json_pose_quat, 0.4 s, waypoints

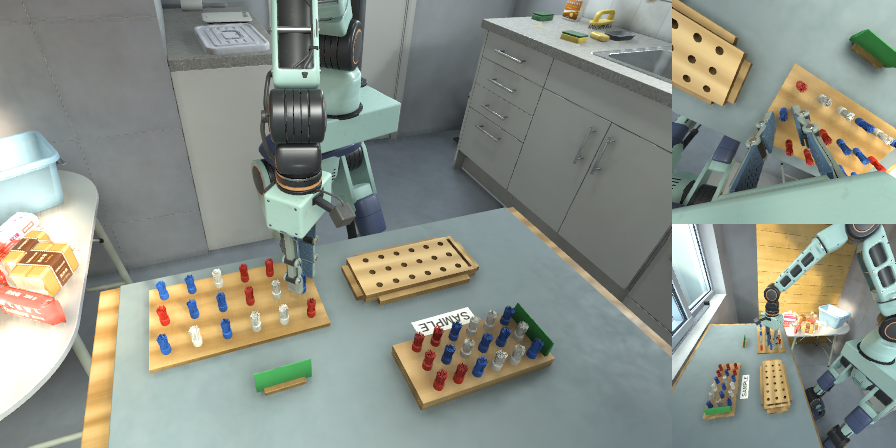R 406 -312 66, 0 0 -100, 51 -86 0, 30. Base. Camera 828 -549 563, -63 46 -63, 56 83 4
{"arm": {"position": [0.406, -0.312, 0.066], "rotation": [0.000, -0.964, -0.265, -0.001], "gripper": 0.030}, "base": [0.000, 0.000, 0.000]}

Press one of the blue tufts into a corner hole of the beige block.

{"arm": {"position": [0.406, -0.312, 0.050], "rotation": [-0.002, -0.964, -0.265, -0.002]}}
